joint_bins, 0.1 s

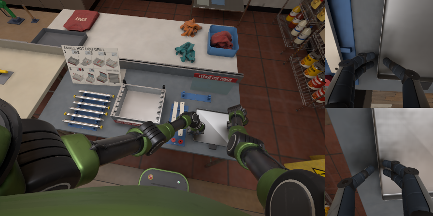R joints 15 26 34 -47 -59 -79, 541 -417 23, 0 0 -100, 2 100 0, 18, tips 0 -18 145, 12 16 147, -12 16 146. L joints -39 29 29 49 -42 94, 456 -154 22, 0 0 -100, -2 -100 0, 18, tips 0 18 145, 12 -17 147, -12 -18 146. Torso joints 829. Base. Camera 98 9 1015, 46 8 -89, 17 -99 0

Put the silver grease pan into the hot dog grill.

128 129 126 128 129 129 19 128 129 128 128 127 128 128 127 128 128 129 125 129 129 126 19 128 128 128 128 129 128 128 129 128 128 128 128 128
